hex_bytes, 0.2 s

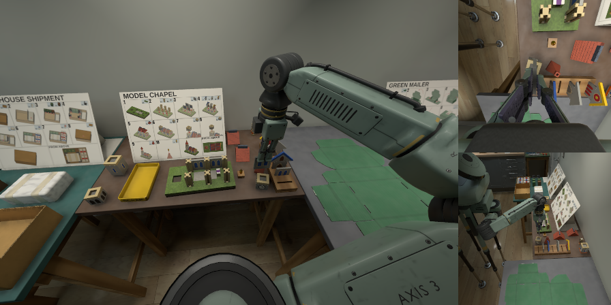R 113 342 356, 0 100 0, -11 0 99, 6. Base. Head -5 43. Camera 1347, 0 68 73, 100 0 0

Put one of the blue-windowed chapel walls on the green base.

A6A84C7DA7F67FE7D9FF1800800800800800
